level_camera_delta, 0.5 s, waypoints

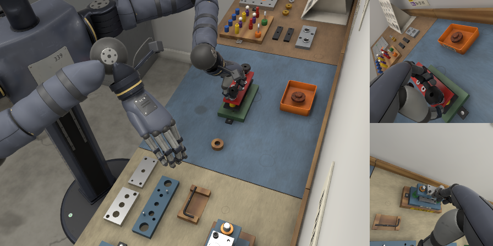R -107 602 486, 0 100 0, 68 0 -73, 96, tips 15 -12 123, 21 106 124, 4 106 125, -13 107 122, -28 104 102. L 79 796 838, 1 100 -1, -71 0 -70, 41, tips 16 -19 125, 24 -75 125, 6 -74 126, -10 -40 66, -22 -39 59. Camera 915, -7 74 66, 100 10 0

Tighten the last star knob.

R500500501500500500500 L499500501501439501475t501478495i499512498m500513497r500500497l501500498
